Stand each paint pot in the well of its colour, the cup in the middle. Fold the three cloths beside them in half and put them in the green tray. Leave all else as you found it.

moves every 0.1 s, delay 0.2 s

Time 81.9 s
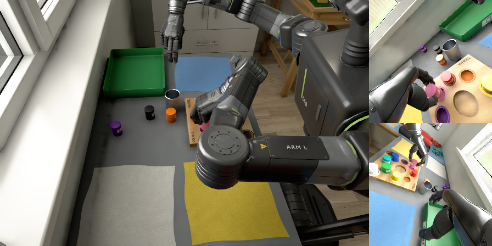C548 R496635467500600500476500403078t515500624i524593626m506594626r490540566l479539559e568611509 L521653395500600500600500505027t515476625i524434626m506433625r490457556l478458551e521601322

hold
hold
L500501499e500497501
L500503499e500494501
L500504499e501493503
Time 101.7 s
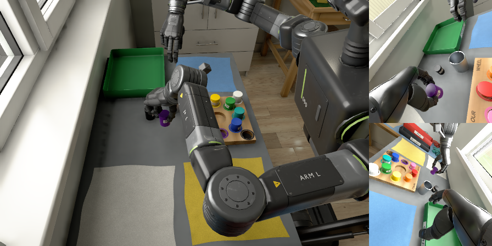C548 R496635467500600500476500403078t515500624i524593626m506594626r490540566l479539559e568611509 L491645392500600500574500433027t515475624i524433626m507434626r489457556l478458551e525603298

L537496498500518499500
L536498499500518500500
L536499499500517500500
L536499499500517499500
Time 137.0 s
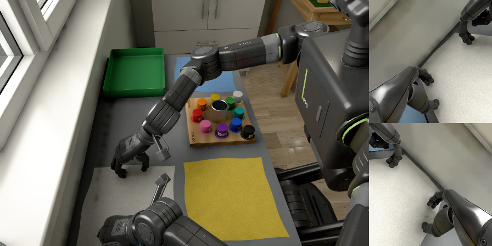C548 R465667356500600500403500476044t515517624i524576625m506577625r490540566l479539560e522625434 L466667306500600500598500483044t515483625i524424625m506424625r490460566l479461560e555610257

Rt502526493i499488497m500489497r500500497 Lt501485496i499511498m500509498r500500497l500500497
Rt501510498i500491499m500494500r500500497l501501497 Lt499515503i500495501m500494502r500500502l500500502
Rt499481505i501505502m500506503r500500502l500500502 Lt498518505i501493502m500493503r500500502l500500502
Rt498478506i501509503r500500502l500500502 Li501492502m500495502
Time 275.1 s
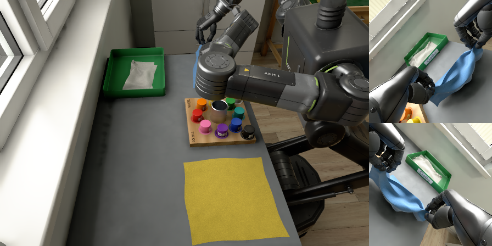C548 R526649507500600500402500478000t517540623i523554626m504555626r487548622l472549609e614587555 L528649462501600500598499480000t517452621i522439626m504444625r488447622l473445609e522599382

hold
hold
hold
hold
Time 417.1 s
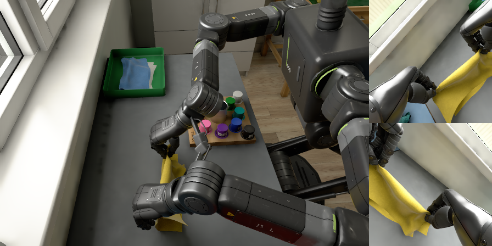C548 R489654361500600500400500493000t514536625i520550625m503550626r487547622l472549609e526602443 L486648315500600500597500474000t516459625i524448626m504454625r487453622l472451609e583603285

R492504500500497500500 L490508499500499500500
R492505499500497500500 L491509499
R492506499499497500500 L490509499
R492506499499497500500 L489509499
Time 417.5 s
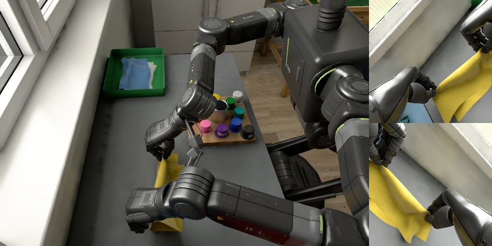C548 R486657361500600500401500489000t514536625i520550625m503550626r487547622l472549609e526605443 L482651315500600500597500474000t516459625i524448626m504454625r487453622l472451609e580604286

R491506500500497501500 L489510500
R491505499500496501500 L489509499
R492505499500496500500 L489509500
R492505500500497500500 L490509499
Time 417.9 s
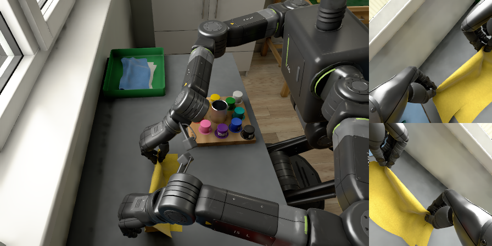C548 R481660360500600500401500484000t514536625i520550625m503550626r487547622l472548609e526608442 L477657314500600500597500475000t516459625i524448626m504454625r487453622l472451609e575605288

R492505500499497500500 L491509500
R492505500499497501500 L491507500500499501500
R493504500500497501500 L491507500
R494503501500498500500 L492506500e491499504
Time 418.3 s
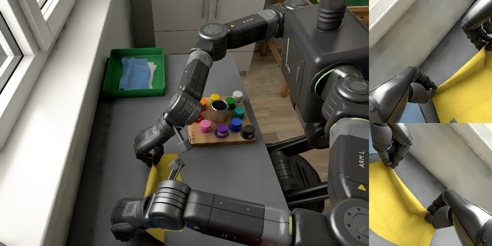C548 R477663359500600499402500479000t514536625i520550625m503550626r487547622l472549609e526610441 L472661313500600500597500475000t516459625i524448626m504454625r487453622l472451609e571607289

R494503500500498500500 L493505500
R495502501 L494503500
R497502500500498500500 L496504500
hold
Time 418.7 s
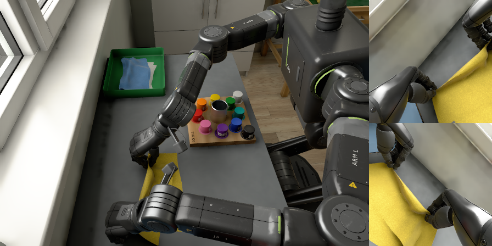C548 R474665359500600500403500475000t514536625i520550625m503550626r487547622l472549609e527611440 L468664313500600500597500475000t516459625i524448626m504454625r487453622l472451609e567607291

L500499501
hold
hold
hold
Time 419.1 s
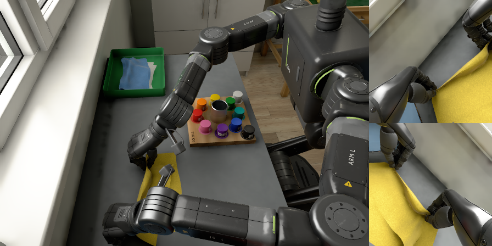C548 R473665359500600500403500474000t514536625i520550625m503550626r487547622l472549609e527611440 L467665313500600500597500475000t516459625i524448626m504454625r487453622l472451609e567607291

R499499502l500501500 L500500501i495518492m501507496
R497500501499499501500t503523491i500491496m501497497r500504500l499505501 L499500501500501500500t501480491i496511495m500501497r500495500l499496501
R496500501499498501500t502506497i501506501m501507499r500512500l499511501 L498500501500502500500t500498498i497498499m500490500r499486502l499489501
R496500501500498501500t501493499i501513500m501514500r500516500l500516500 L498499501500502501500t499512500i498489500m500483501r499484500l500485500
R496499501500498501500t501489500i501514500m500513500r501511500 L498499501500502501500t500515501i499487500m501485501r501490499l501488500
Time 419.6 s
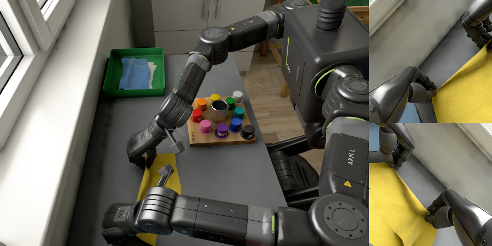C548 R473665359500600499404500474000t514536625i520550626m503550626r487548622l472550609e527611440 L467665313500600500597500475000t516459624i523448626m504453625r487452622l472450609e566607291

R497498501t500488501i501512499m500509500r500508500l501506499 L498498500t500515501i499488499m501489500r501493499l501494499
R496497502500498501500t500495501i500505500l501504500 L498497501500502501500t500506500i500495499m500496500l501495500
R496496501t500499500m500501500 L498496501t500501500i500500499
R497493501i500499500l500502500 L499493501t500499500
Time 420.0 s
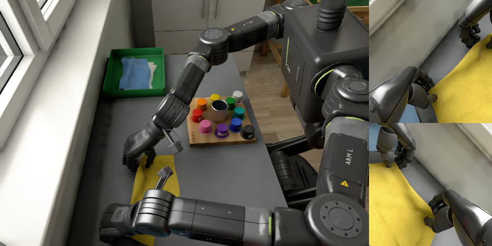C548 R470666359499600499404498471023t515528624i521566625m504565625r488564622l472565609e528612440 L465665313499600501596501472023t515472625i521434625m504435625r488436622l472435609e565608292

R499490501 L500489501i500501500
R503486501 L502486502
R507484500 L504484503
R511485498 L507484504
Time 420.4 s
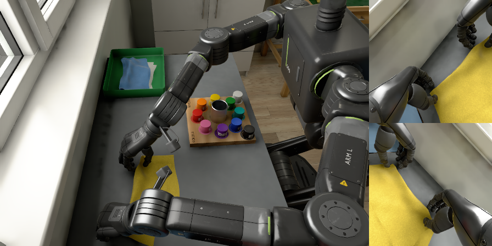C548 R469663359498600500405498470023t515528624i521566625m504566625r487566622l472568609e528610439 L465663313498600501596502471022t515472625i521435625m504434626r487434622l473432610e565607292

R515487496e501491501 L510486504
R520491494e501492499 L515491506
R521495493 L520496507
R520501493 L520502506
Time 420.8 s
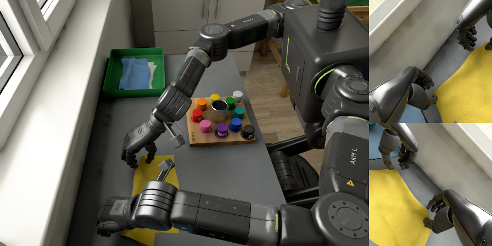C548 R473658357498600499405498470023t515528624i521566625m504566625r487566622l472568609e527606440 L468657314498600501596502471022t515472625i521435625m504434626r487434622l473432610e569605290

R518505493 L518505506
R513508496 L513507505
R508507499 L508506503
L504503503
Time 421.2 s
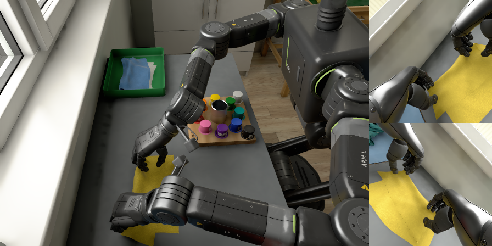C548 R480658354498600500405498470023t515528624i521566625m504566625r487566622l472568609e527607439 L474658316498600500596502471022t515472625i521435625m504434626r487434622l473432610e573606288

R502500501
L501499501
hold
hold
